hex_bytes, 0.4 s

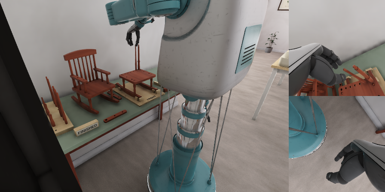R 452 718 900, 50 75 -44, -56 67 50, 24, tips 15 19 124, 16 74 126, 6 43 74. L -72 205 1103, 1 100 3, 85 1 -52, 25, tips 15 -27 124, 24 -67 126, 7 -67 125. Base. Camera 1260, 0 49 87, 100 0 0

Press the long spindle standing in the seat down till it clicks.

800800800800800800BE880080080080080080080080080086F7637237F17D9800BD3800800800800800800800800800800800800
